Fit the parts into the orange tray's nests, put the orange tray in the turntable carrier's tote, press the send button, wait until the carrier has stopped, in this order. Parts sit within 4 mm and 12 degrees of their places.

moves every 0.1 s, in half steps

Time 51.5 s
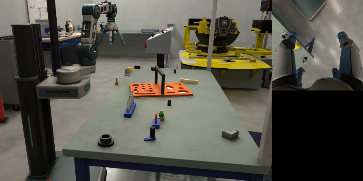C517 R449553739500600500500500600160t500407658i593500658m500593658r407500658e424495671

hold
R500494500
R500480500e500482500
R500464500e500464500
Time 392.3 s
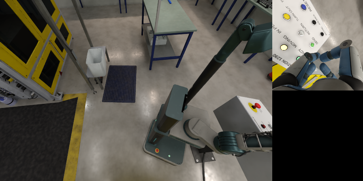C558 R739670237521597489523484404001t500501657i521500625m500521625r479500624e665626268

hold
hold
hold
hold
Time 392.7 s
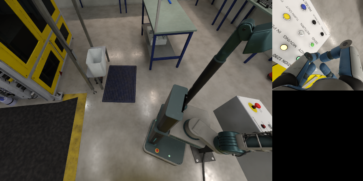C558 R739670237521597489523484404001t500501657i521500625m500521625r479500624e665626268

hold
hold
hold
hold
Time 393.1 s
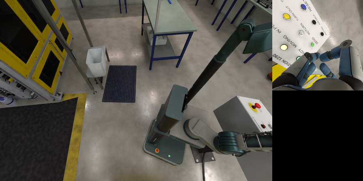C558 R739670237521597489523484404001t500501657i521500625m500521625r479500624e665626268

hold
hold
hold
hold
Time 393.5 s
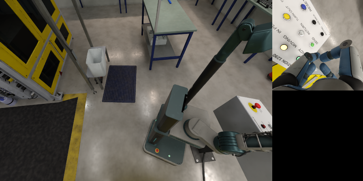C558 R739670237521597489523484404001t500501657i521500625m500521625r479500624e665626268

hold
hold
hold
hold
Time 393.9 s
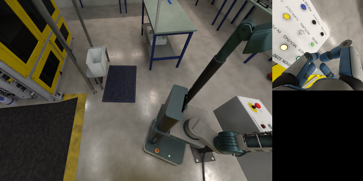C558 R739670237521597489523484404001t500501657i521500625m500521625r479500624e665626268

hold
hold
hold
hold
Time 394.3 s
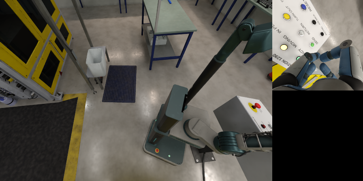C558 R739670237521597489523484404001t500501657i521500625m500521625r479500624e665626268

hold
hold
hold
hold
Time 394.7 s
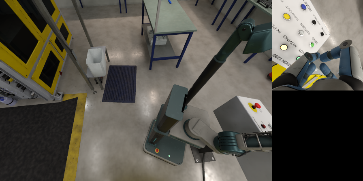C558 R739670237521597489523484404001t500501657i521500625m500521625r479500624e665626268

hold
hold
hold
hold
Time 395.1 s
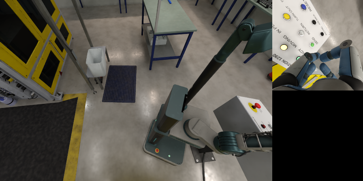C558 R739670237521597489523484404001t500501657i521500625m500521625r479500624e665626268

hold
hold
hold
hold
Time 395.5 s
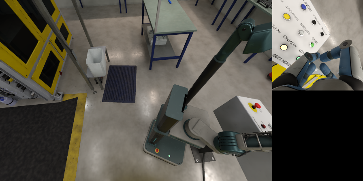C558 R739670237521597489523484404001t500501657i521500625m500521625r479500624e665626268

hold
hold
hold
hold
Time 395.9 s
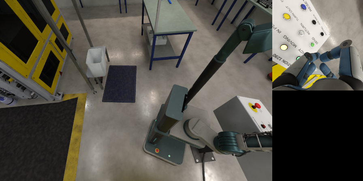C558 R739670237521597489523484404001t500501657i521500625m500521625r479500624e665626268

hold
hold
hold
hold
